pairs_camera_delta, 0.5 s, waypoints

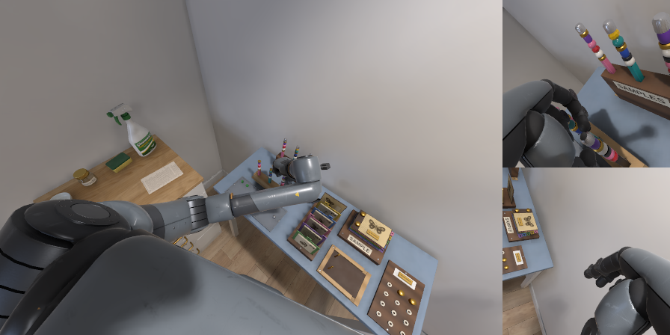R 708 230 73, 1 80 60, 13 -59 80, 96, tips 17 -13 122, 29 106 123, 6 107 125, -18 107 121. L 133 38 724, 0 61 79, 40 73 -55, 10, tips 18 -28 107, 26 -64 109, 6 -44 75, -13 -40 66. Base. Head 22 53. Camera 1559, 0 -60 -80

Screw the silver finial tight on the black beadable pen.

R: position x=+0 y=+0 z=+0 thumb thumb_x=+0 thumb_y=+0 thumb_z=+0 index index_x=+0 index_y=+0 index_z=+0 middle middle_x=+0 middle_y=+0 middle_z=+0 ring ring_x=+0 ring_y=+0 ring_z=+0 | L: position x=+0 y=-3 z=+2 rotation rx=+0.0 ry=+0.0 rz=+0.2 grip=-7 thumb thumb_x=+0 thumb_y=-5 thumb_z=+0 index index_x=+0 index_y=+6 index_z=+0 middle middle_x=+0 middle_y=+0 middle_z=+0 ring ring_x=+0 ring_y=+0 ring_z=+0 | base forward=+0 left=+0 turn_left=+0.0 | head pan=-0.1 tilt=+0.0
